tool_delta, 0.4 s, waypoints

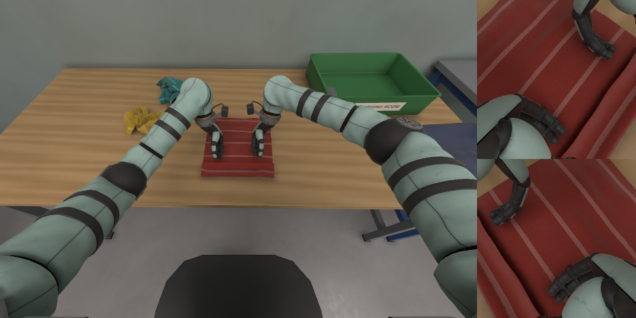R 65 495 347, -5 62 -79, -23 76 61, 27, tips 13 20 105, 18 59 105, 4 59 105. L -70 496 339, 5 62 -79, -22 -76 -61, 27, tips 13 -20 104, 18 -59 105, 4 -59 105. Base. Head 0 48. Camera 534, 0 84 55, 100 0 0

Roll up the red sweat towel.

R498510480488498503523t500488500i500511500m500511500 L500486476511497500523t500512500i500488500m500489500 E500500
